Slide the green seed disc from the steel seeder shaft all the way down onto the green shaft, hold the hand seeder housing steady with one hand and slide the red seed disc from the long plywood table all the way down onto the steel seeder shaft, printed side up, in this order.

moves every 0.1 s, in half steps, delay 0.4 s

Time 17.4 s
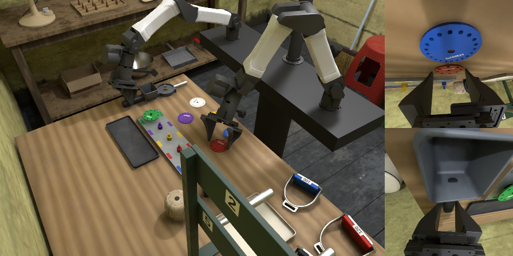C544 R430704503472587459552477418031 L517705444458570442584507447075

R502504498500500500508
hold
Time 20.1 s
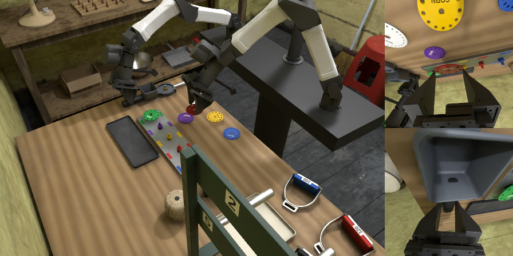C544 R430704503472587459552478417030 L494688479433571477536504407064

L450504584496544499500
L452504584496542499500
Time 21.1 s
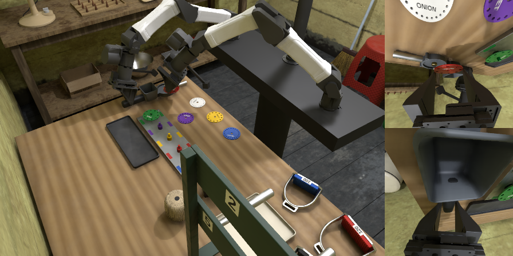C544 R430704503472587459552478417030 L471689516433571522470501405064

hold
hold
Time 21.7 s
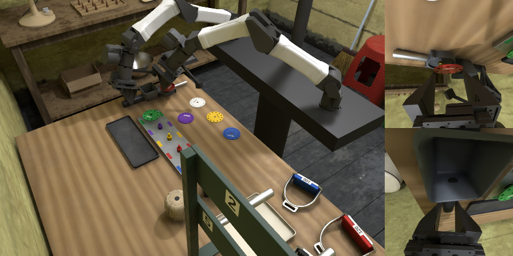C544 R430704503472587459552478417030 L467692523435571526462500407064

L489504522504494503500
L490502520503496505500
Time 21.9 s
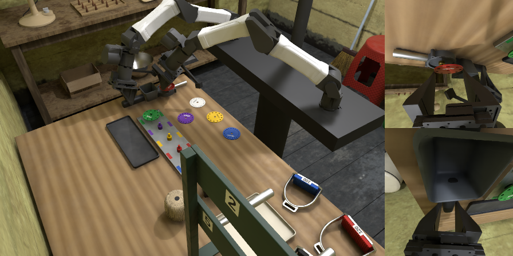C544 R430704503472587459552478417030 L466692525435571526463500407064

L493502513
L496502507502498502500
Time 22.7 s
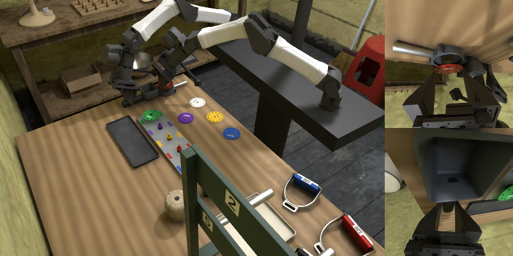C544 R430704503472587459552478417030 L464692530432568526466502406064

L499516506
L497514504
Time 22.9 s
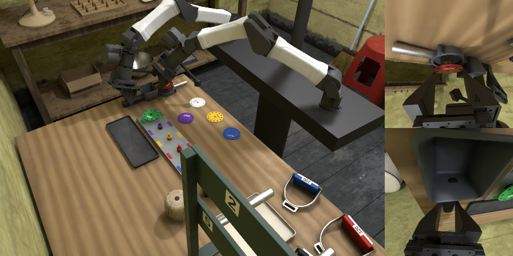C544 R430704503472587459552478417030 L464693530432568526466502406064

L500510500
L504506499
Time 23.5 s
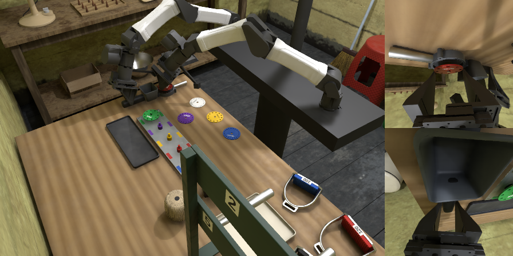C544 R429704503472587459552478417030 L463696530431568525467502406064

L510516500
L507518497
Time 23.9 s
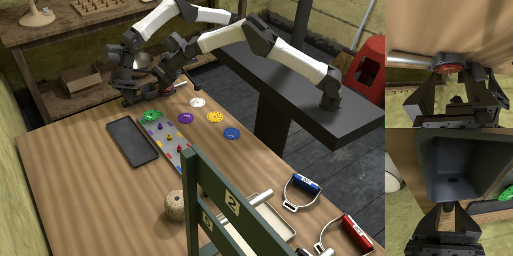C544 R429704503472587459552478417030 L464697530430567526467502406064

L504510499499500496510
L502504500499500496511
L500502500
R502506498500500498520 L503500505
L502482498
L507460497
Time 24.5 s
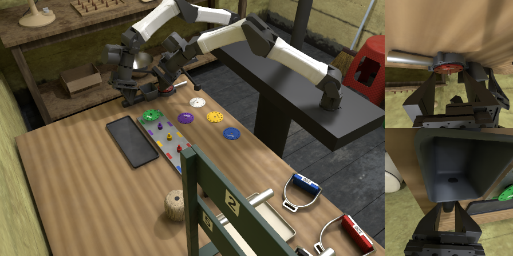C544 R429704503472587459552478417030 L464697530431567526466502406070

L530436494
L549418481
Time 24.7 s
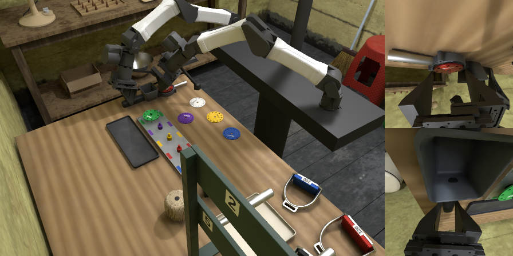C544 R429704503472587459552478417030 L464697530431568526466502406075

L573420472
R502502498 L586430468
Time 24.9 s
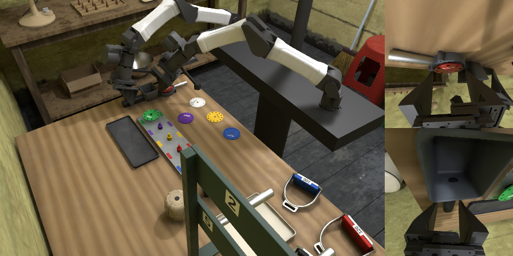C544 R429704503472587459552478417050 L464696529432569525467501406075

R505488497 L591448463
R504472499 L587462465
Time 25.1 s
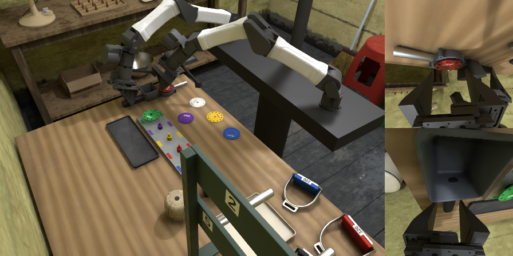C544 R429704503472587459552478417050 L466693529432569525466501406075

R506450501 L572474476
R508428502 L555480481
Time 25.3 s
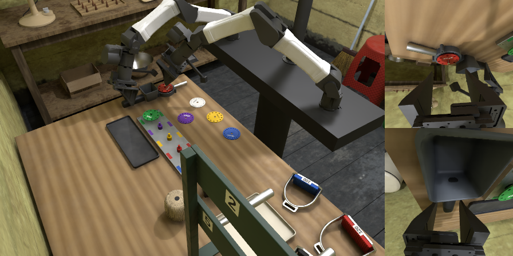C544 R429704503472587459552478417050 L472685526432569525466501406075

R514416509 L531486488
R523414519 L515490497
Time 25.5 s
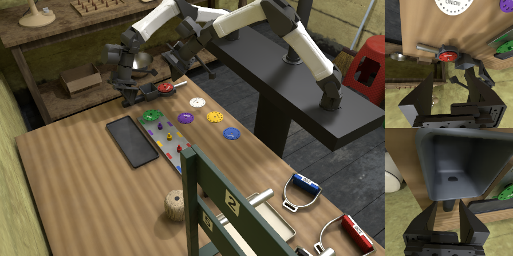C544 R429703503472587459552478417050 L482678522431568525467502406075

R536428524
R538448524
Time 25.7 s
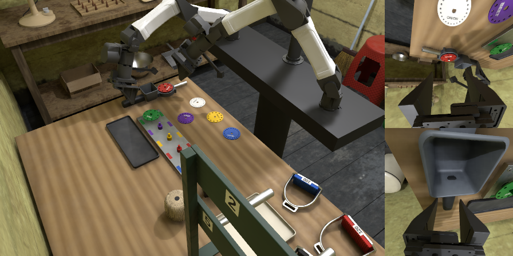C544 R430701503473588460552478417050 L488677520432569525466501406075

R534468523
R527480520
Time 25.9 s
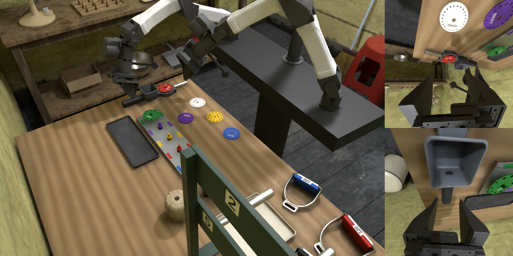C544 R432693505473588460551478417050 L492676518432569525467501406075

R518488512
hold
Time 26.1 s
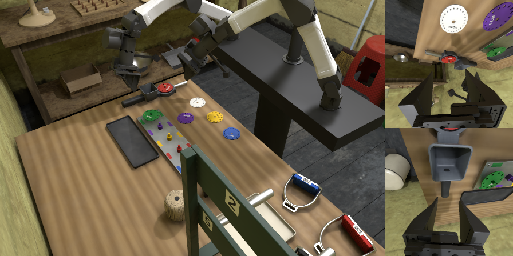C544 R434687507473587460552478417050 L492676518432569525467501406075

hold
hold
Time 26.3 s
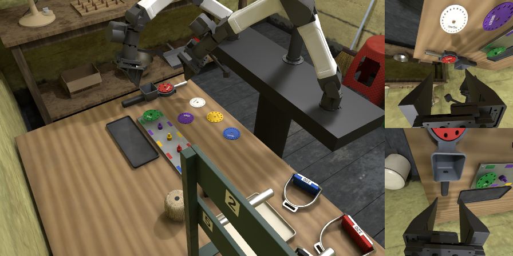C544 R437684509472587459552478417050 L492676518432569525467501406075

hold
hold
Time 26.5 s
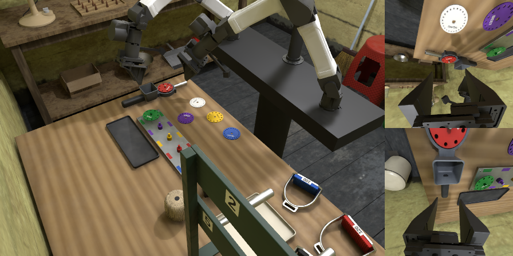C544 R440684511473588460551478417050 L492676518432569525467501406075

hold
hold
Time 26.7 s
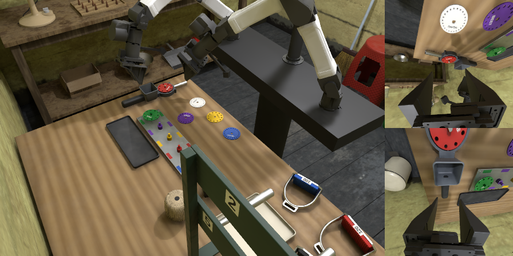C544 R440684511473588460551478417050 L492676518432569525467501406075

hold
hold
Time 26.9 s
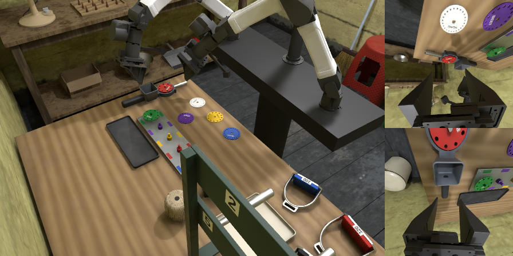C544 R440684511473588460551478417050 L492676518432569525467501406075

hold
hold
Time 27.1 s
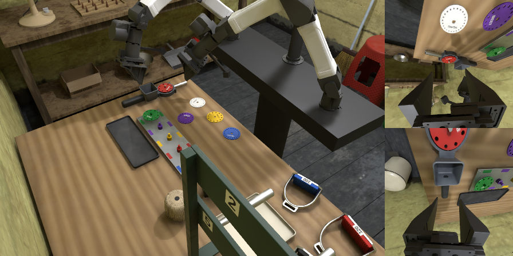C544 R440684511473588460551478417050 L492676518432569525467501406075

hold
hold
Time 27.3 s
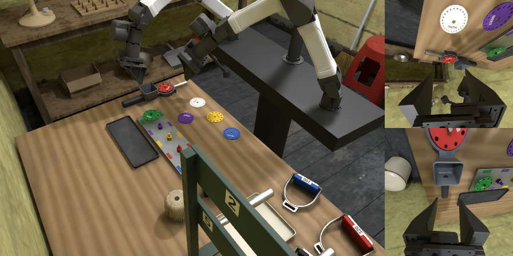C544 R440684511473588460551478417050 L492676518432569525467501406075

done
